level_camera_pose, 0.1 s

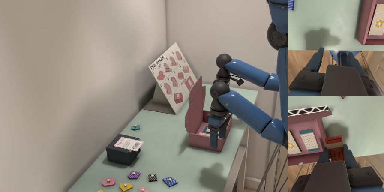R 348 855 1565, 0 100 1, 39 -1 92, 41. L 258 832 1201, 0 100 0, 57 0 82, 69. Base. Camera 964, -3 45 89, 100 6 0
R587714641500600501539499592041 L565708550500600500557500582069 B500500500

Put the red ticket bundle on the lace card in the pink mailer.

R580714628500600500540500592037
